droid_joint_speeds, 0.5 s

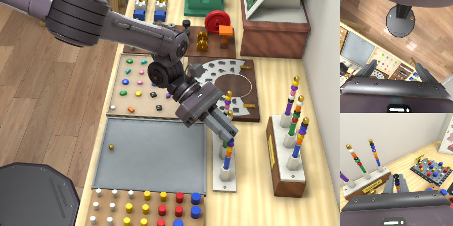R joints 88 58 -125 85 -59 -65 6, 535 -569 157, 39 -83 -39, -90 -43 2, 14. L joints 155 7 -109 116 -46 53 -150, 304 -52 413, 0 0 -100, 0 100 0, 110. Torso joints 856. Base. Camera 85 -1170 922, 32 65 -69, 90 -43 2

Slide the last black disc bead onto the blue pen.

[-0.01, 0.00, -0.01, 0.00, 0.02, 0.00, 0.00, 0.91, 0.00, 0.00, 0.00, 0.00, 0.00, 0.00, 0.00, 0.00, 0.000, 0.000, 0.000, 0.000]
